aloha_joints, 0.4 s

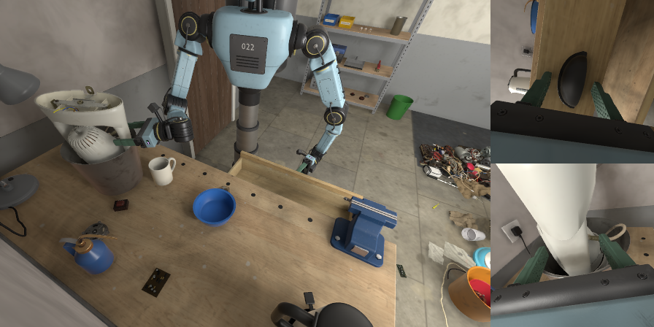R joints 22 15 -31 99 -65 -115 72, 445 -360 406, 18 -98 -13, -98 -18 0, 84. L joints 1 37 -107 43 -108 -89 -99, 147 301 49, 85 -52 -12, -11 5 -99, 66. Torso joints 467. Camera 969 153 882, -71 -11 -70, -20 98 5
[0.025, 0.638, -1.875, 0.754, -1.877, -1.560, -1.725, 0.60, 0.383, 0.264, -0.538, 1.722, -1.140, -2.005, 1.258, 0.76, 0.467]

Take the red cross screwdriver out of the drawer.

[0.034, 0.794, -1.900, 1.004, -1.896, -1.525, -1.839, 0.46, 0.340, 0.134, -0.505, 1.758, -1.270, -1.966, 1.175, 0.76, 0.467]
